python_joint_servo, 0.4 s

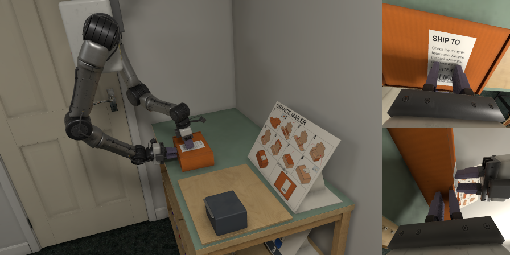R joints -32 -7 -14 76 20 40 -117, 248 -102 54, 99 -4 -14, 14 -1 99, 14. L joints 13 -5 -61 79 2 -85 58, 326 -105 86, 15 -1 -99, -5 -100 0, 30. Torso joints 672. Base. Camera 106 -1311 727, 18 89 -41, 97 -24 -10
right.servo_j([-0.550, -0.116, -0.250, 1.333, 0.352, 0.692, -2.043])
right.gripper.move(0.014)
left.servo_j([0.219, -0.081, -1.062, 1.382, 0.027, -1.482, 1.013])
left.gripper.move(0.030)
torso.move(0.672)
base.move(0.000, 0.000, 0.000)

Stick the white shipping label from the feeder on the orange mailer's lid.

right.servo_j([-0.572, -0.113, -0.253, 1.351, 0.348, 0.695, -2.041])
right.gripper.move(0.040)
left.servo_j([0.181, -0.063, -1.073, 1.458, 0.020, -1.533, 1.030])
